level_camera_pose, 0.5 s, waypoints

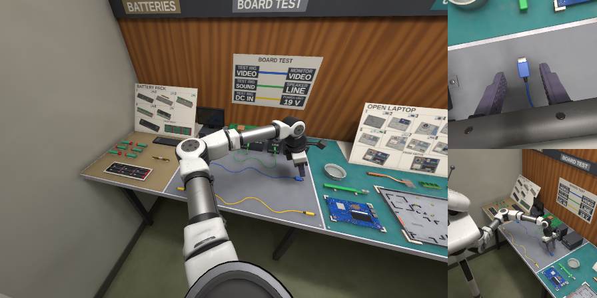R 336 487 439, 41 91 -9, -19 -1 -98, 48. Base. Camera 557, 0 65 76, 100 0 0
R584622360541591491481499402048 B500500500

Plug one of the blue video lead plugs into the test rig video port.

R584636360541591491479500402036
